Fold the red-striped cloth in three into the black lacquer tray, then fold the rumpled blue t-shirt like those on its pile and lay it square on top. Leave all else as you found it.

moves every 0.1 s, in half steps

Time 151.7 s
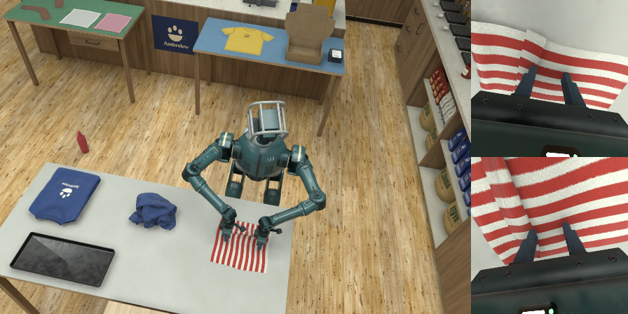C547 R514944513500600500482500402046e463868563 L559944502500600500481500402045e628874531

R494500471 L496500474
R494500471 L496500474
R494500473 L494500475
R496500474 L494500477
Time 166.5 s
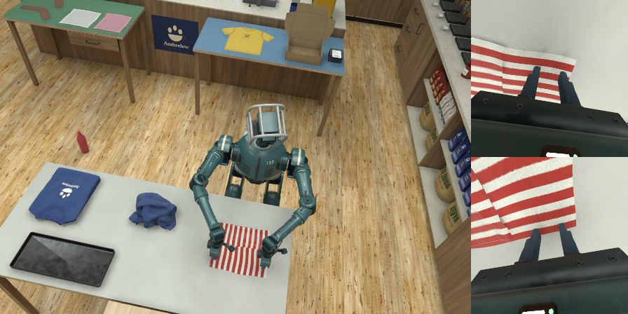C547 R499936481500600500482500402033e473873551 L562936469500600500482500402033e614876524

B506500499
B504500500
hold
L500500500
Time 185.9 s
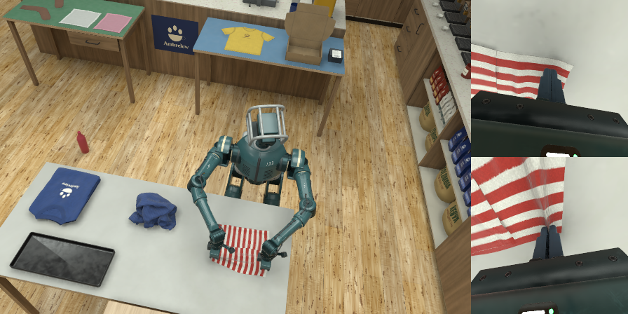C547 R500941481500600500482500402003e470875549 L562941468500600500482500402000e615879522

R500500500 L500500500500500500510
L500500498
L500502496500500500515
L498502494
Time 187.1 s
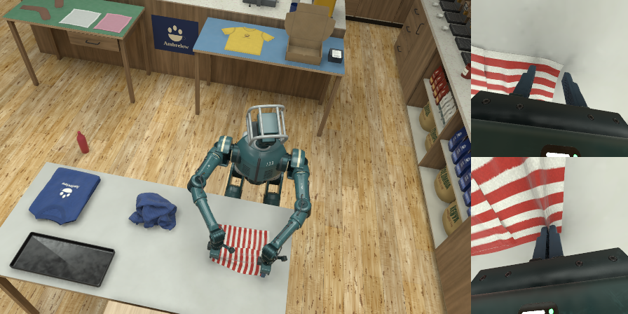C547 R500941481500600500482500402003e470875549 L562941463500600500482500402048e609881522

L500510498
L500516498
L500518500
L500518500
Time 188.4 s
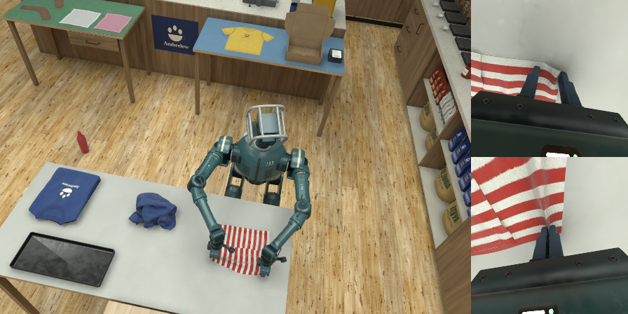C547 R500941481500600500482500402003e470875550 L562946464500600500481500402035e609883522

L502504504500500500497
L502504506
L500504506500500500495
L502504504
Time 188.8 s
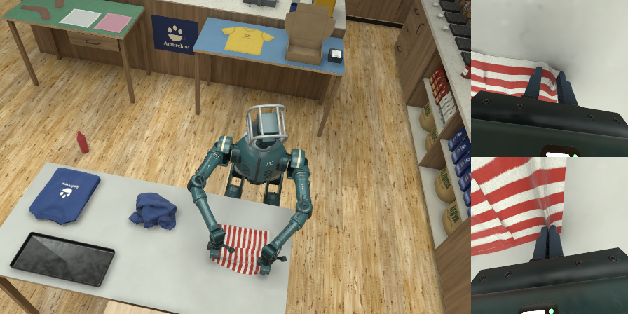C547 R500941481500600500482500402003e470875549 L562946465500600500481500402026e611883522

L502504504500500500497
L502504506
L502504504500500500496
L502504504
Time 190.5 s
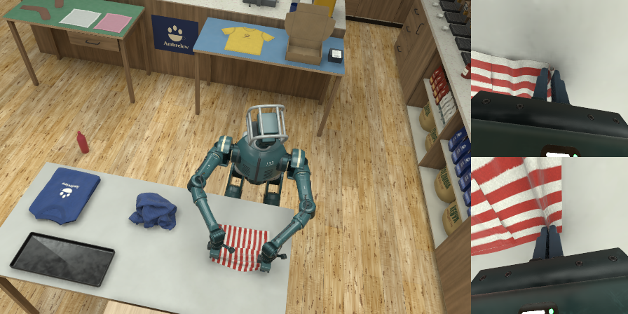C547 R500941481500600500482500402003e470875549 L563945468500600500481500402008e615882522

hold
hold
hold
L502504502
R500498500 L502500502
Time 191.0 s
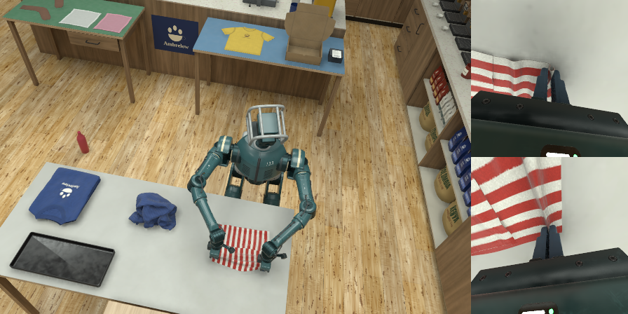C547 R500941481500600500482500402003e470875549 L563945468500600500481500402008e615882522

R500496500 L502496502
R500494502 L502490504
R500494502 L502482506
R500494502 L502478506500500500495e506484500
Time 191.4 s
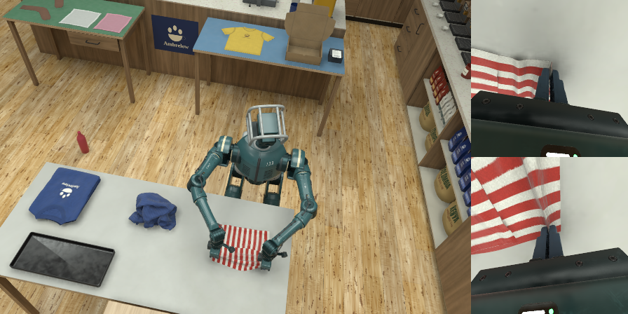C547 R500940482500600500482500402003e470874550 L563943469500600500481500402005e616881522

R502492502 L500478506e506480502
R502492504 L499478508
R500490504 L501478508
R500490504 L501478510
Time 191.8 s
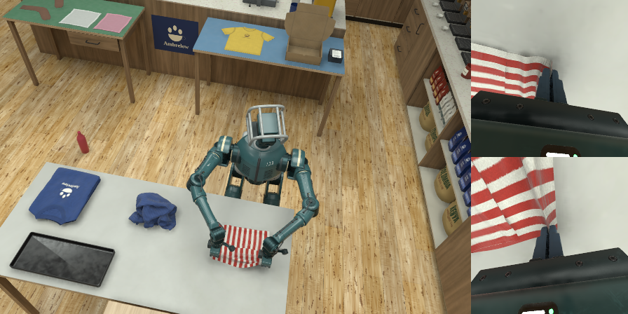C547 R500938482500600500482500402003e469873550 L563938471500600500481500402003e618877522

R502488506498502502500 L501478512496500502500
R501486510494502502500 L501478514492500501500
R503484514488500501500 L503480518488500501500
R503482518484500503500 L502480522486500503500
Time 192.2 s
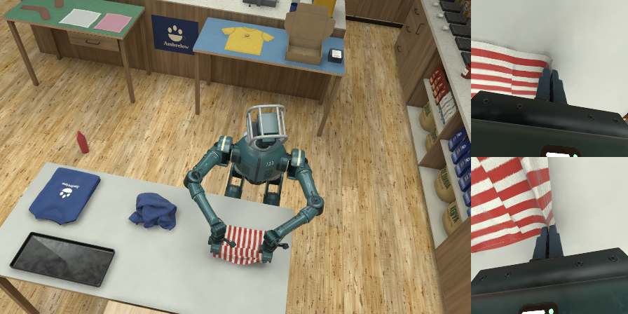C547 R501935485499600493481493402003e465870553 L564933474499600493481493402003e624874523

R502484520482500505500 L504480524484500505500
R502486522482500503500 L504484526482500505500
R502490522482500503500 L504488524482500503500
R502490520484500503500 L504490526484500503500
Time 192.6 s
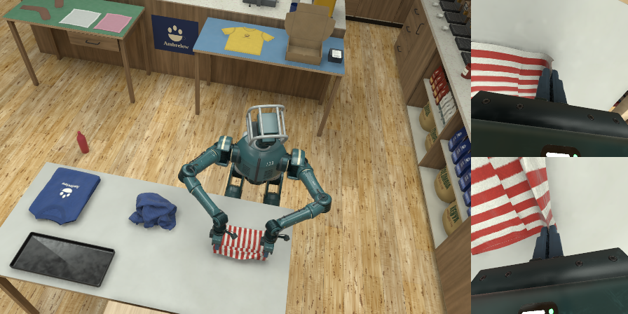C547 R501932489496598481482480404003e458865558 L564930479496598481482480404003e633870525

R504492522484498503500 L504490526484500503500
R504494522482500503500 L504494528482500503500e529484512
R504496524482500505500 L504494530482500505500e531482514
R504498524482500505500 L506496531482500505500
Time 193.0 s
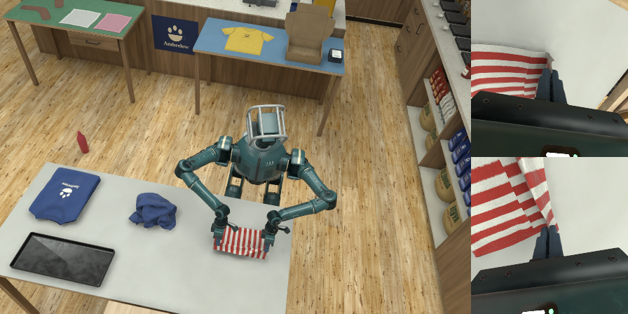C547 R502931495494594466483465408003e453862563 L565928486493594466483465408003e640867528

R502500526480500504500 L506500533480500502500
R502502528480500504500 L505506537480498502500
R504508530480500504500 L505510537478498502500
R506510531478500504500 L505512537478500504500
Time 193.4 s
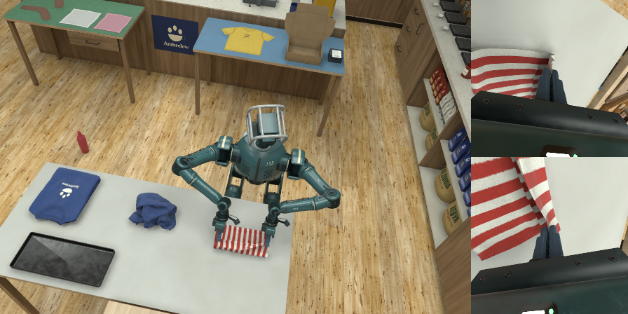C547 R503932501491587451484450415003e449861568 L566929494491587451484450415003e644867530

R504512528480500504500 L505514535480500504500
R504512526482500505500e494502506 L506516531482500503500
R502514522484500503500e496504504 L504518526484500503500
R501514518484500503500 L502518522484500503500
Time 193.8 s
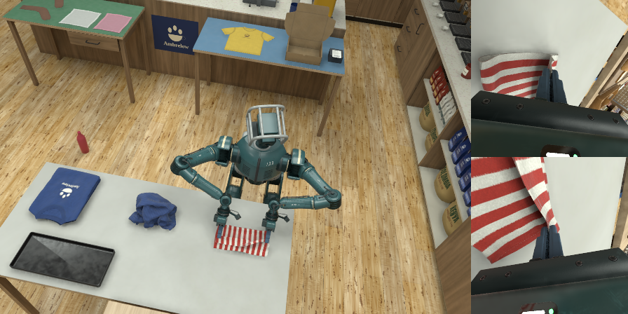C547 R503934507489579440485439422003e447862569 L567933501489579440486439422003e646869531

R501516516486500503500 L502518520484500503500
R503514516486500503500 L503522518486500503500
R503514514486500503500 L503522518486500503500
R503516512488500503500 L503520516488500501500
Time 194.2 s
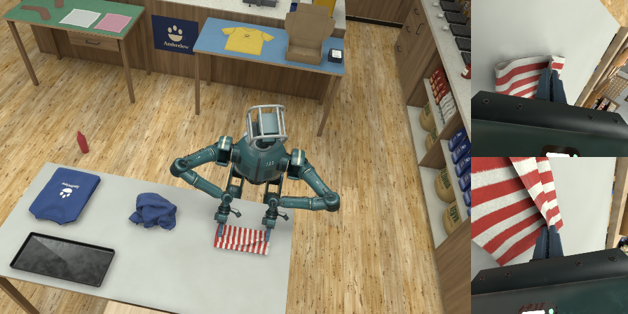C547 R504937509487572432487431429003e446865569 L568937504487572432487431429003e646873529

R501514512490500503500 L501520514490500501500
R501512510490500501500 L503518510492500501500
R502508506492500501500 L501512508492500501500
R500506504 L502508504
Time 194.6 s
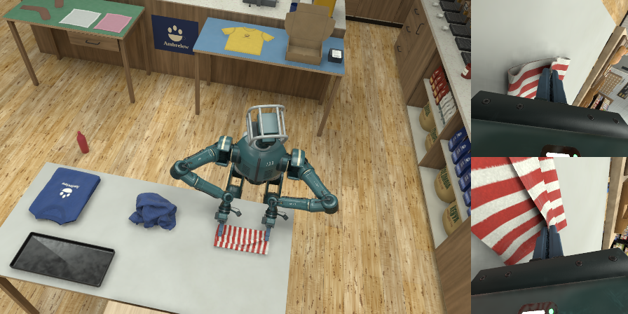C547 R504940512486567427488426434003e446869567 L568941507486567427488426434003e644877528

L500504502498500500500
hold
hold
hold
L500498502500500500510
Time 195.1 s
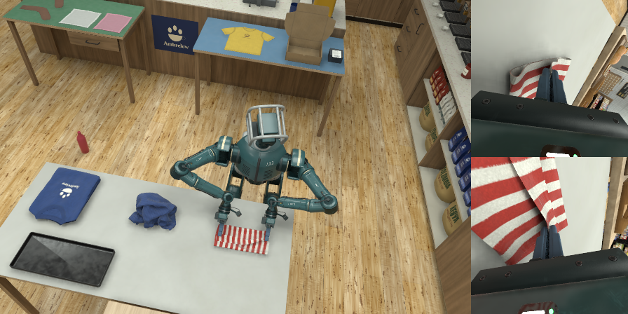C547 R504940512486567427488426434003e447869567 L568941507486567427488426434003e644877528

L502498502502500500508
L502496504
L502496506504500498505e502486500
L501494508506500498500
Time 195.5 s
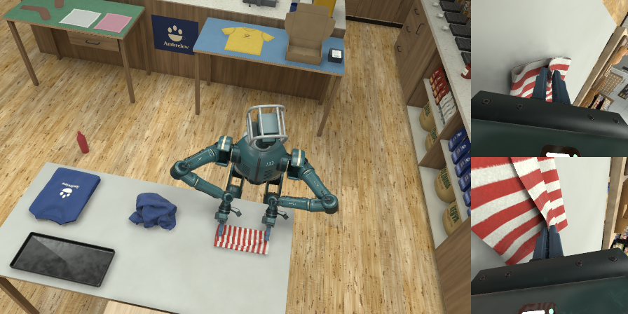C547 R504940512486567427488426434003e447869567 L569940508486568428488426433011e644876528

L501494510506500498510
L503494510506500498500
L503492508506500498505
L503490508508500499500
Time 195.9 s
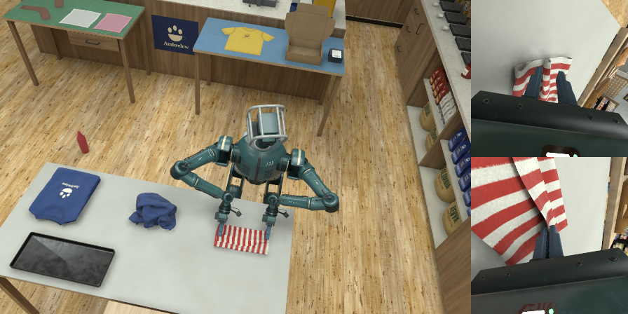C547 R504940512486567427488426434003e447869567 L569938510487572431487430430027e645874529

L503490510510500499504
L505486512514500497500
L505484512518500497505
L505482512520500498500
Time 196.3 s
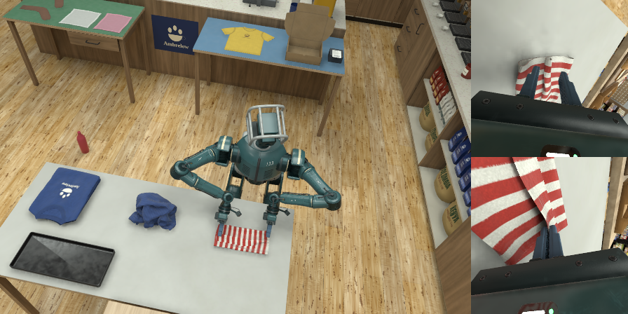C547 R504940512486567427488426434003e447869567 L570936512489579439486438423036e647871531

L507482513518500495504
L507484511518500495500
L505486508516500497505
L503490508512500499500
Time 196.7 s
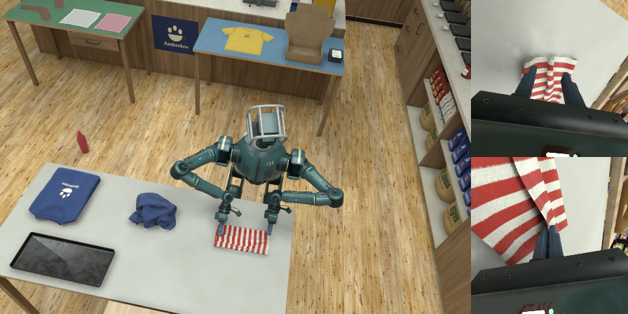C547 R504940512486567427488426434003e447869567 L572932515491587451484450415045e650868532

L502492506508500499500
hold
hold
hold
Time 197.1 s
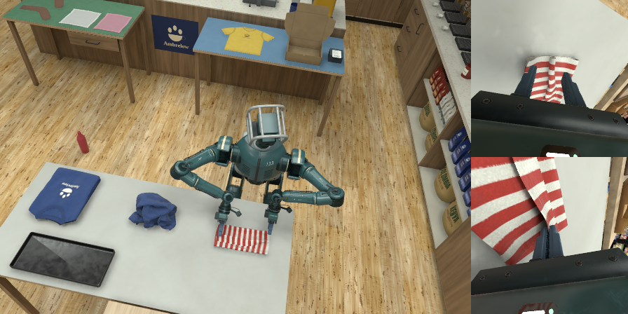C547 R504940512486567427488426434003e447869567 L572931516491588454484453413045e650867533

R500498502500500500510
R502498504500500500509
R502498506502500498500
R501496508504500498504
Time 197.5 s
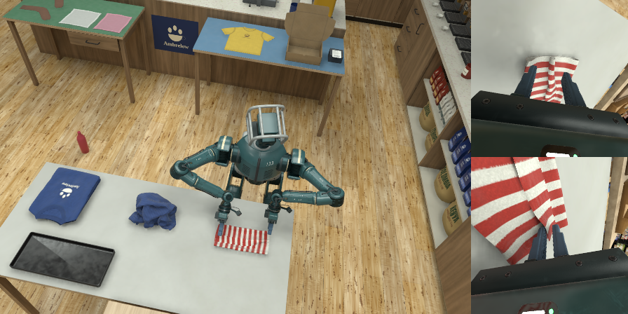C547 R504939513487568428487427433013e446868567 L572931516491588454484453413045e650867533

R501494510504500498500
R503494512506500500510
R503494512506500498500
R503492512506500498504
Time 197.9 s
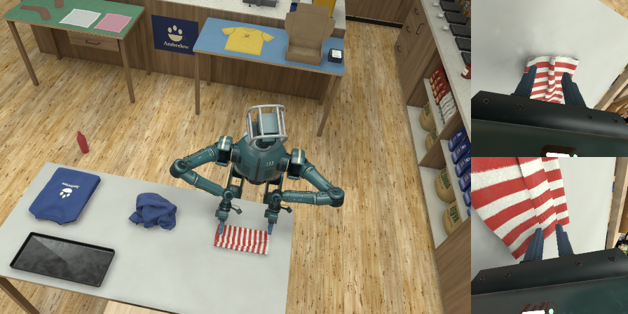C547 R505938515487571430487429431023e446867568 L572931516491588454484453413045e650867533

R501490512508500499500e499480508
R501488514512500499505
R503486518516500497500
R503484518516500495504
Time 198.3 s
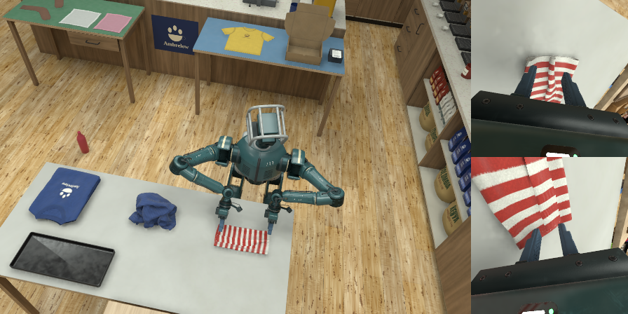C547 R505936518488577437486436425032e445863570 L572931516491588454484453413045e650867533

R501482518518500495500
R503482518520500496505
R501482518518500497500
R501484516516500497505
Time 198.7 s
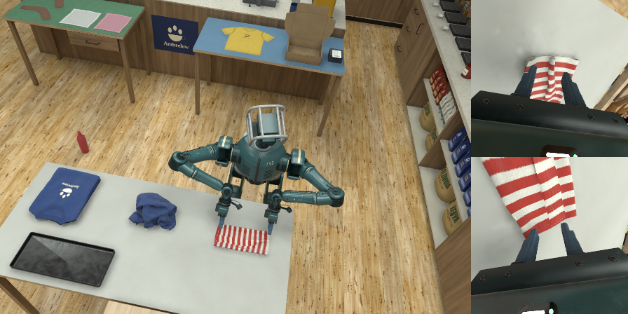C547 R505931523491586449484448416045e444859574 L572931516491588454484453413045e650867533

R499488510512500499500
R500492506508500499500
hold
hold
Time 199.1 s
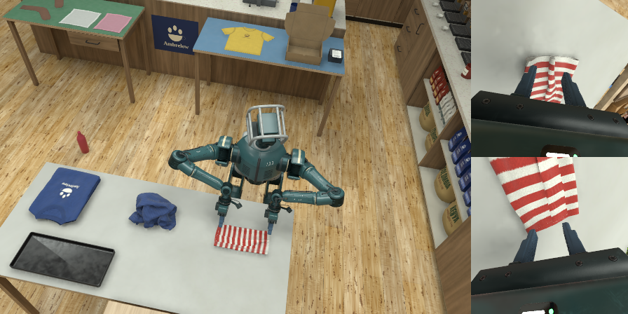C547 R505930524491588454484453413046e444858575 L572931516491588454484453413045e650867533

R500500500
hold
R500500500500500500497
R500502496502500500500 L500502496502500500500
R499504492504500498494 L498502494506500498497
R499506486510500499500 L495504490510500499500
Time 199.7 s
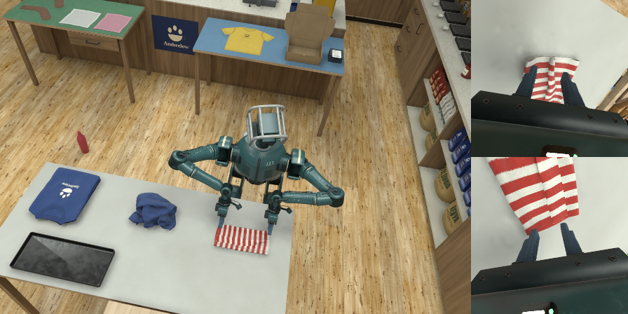C547 R505930523492589455484454412039e444858575 L572931515492589456484455412043e650867533

R498506480514500497497 L491504485512500497500e490494495
R498508472516500495500 L490506479516500497500e486492495
R496510468518500495497 L488508477520500498500e485498493
R497512466520500496500 L486510477522500496500e483506489
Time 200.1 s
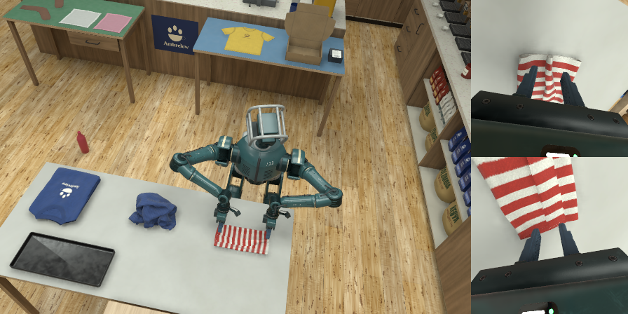C547 R505932517494595469483468407033e446859572 L569933510494595469483468407042e647867532

R497510466522500496496 L486510475522500496497
R495512463524500496500 L486510473522500496500
R495514463522500496497 L488510475522500496500
R497514466520500496500 L488512475522500496500
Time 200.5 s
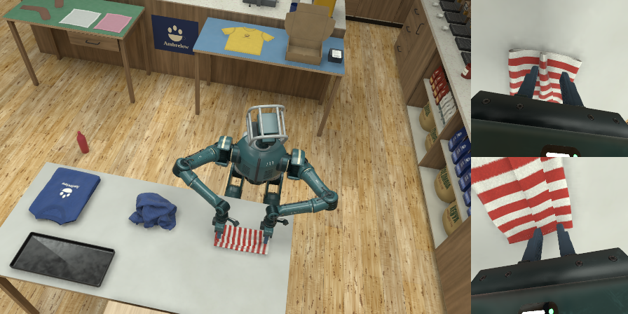C547 R504935509498599486482486403026e450862566 L566935505498599486482486403039e641869528

R496512468520500498497e528512470 L488512477520500498497
R496512472518500497500e528510472 L490512479518500497500
R498514478514500497497 L491510483514500497500
R497514484510500499500 L493510487510500499500
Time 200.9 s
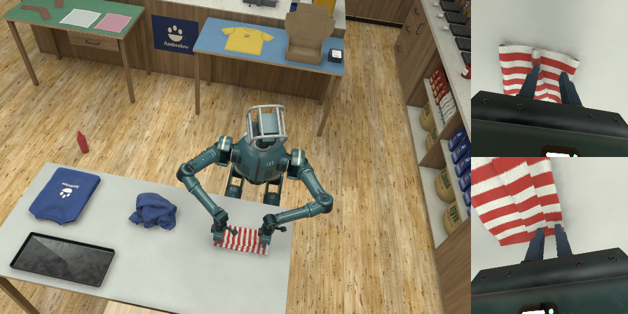C547 R503938503500600499482499402020e456865560 L564938501500600499482499402036e635872526

R499512490506500498500 L494512494506500498500
R500512494 L498514496
R498514498 L500516500
R498516500 L500516500
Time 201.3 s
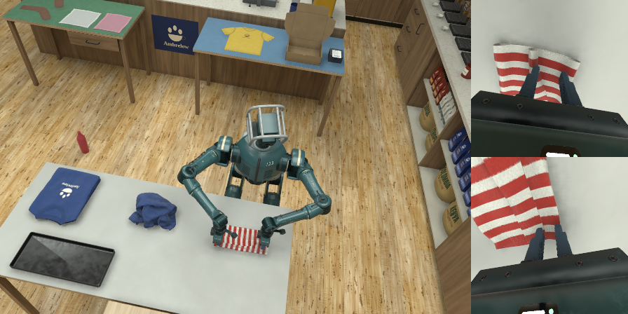C547 R503941502500600501482501402020e457867558 L564941500500600501482501402036e633874525

R500516500 L500518500
R500514500 L500520500
R500514500 L500518500
R500512500 L500514500500500500497
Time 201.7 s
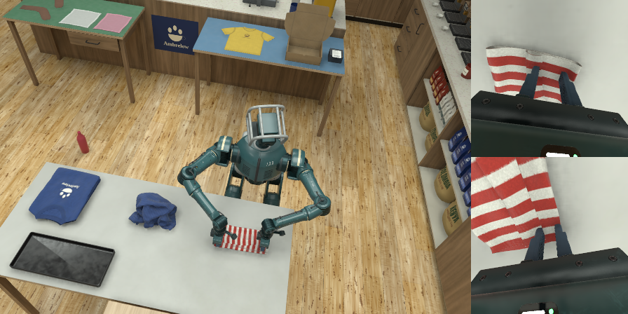C547 R503944502500600500482501402020e457869558 L564945500500600501482501402035e633876525

R500508500 L500508498
L500506498
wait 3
L500506500500500500503
hold
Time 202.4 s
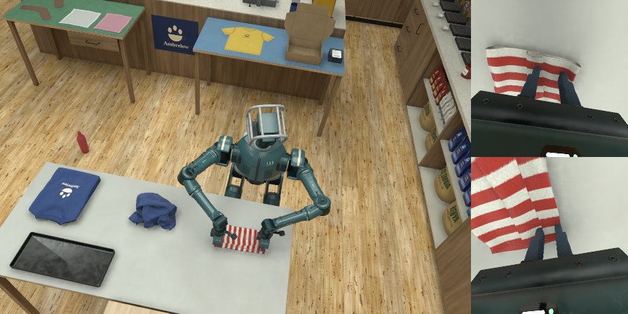C547 R503944502500600500482501402020e457869558 L564945500500600501482501402036e633876525

hold
L500506500500500500497
R500506502500500500506 L500506500500500500503
R500506504 L502506502
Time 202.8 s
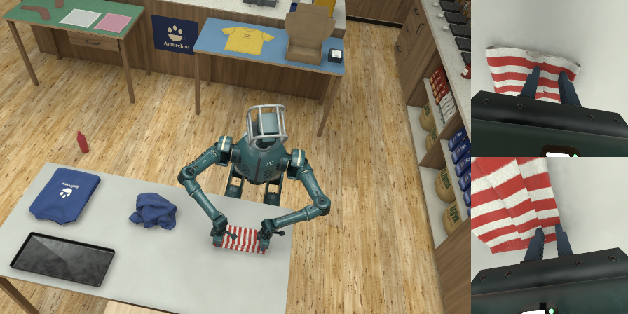C547 R503944502500600500482500402025e457869558 L564945500500600501482501402037e633876525

R502508506500500500510 L502506502500500500509
R501506508 L502506504
R501506510502500500506 L502506506500500500504
R499508510 L502506506
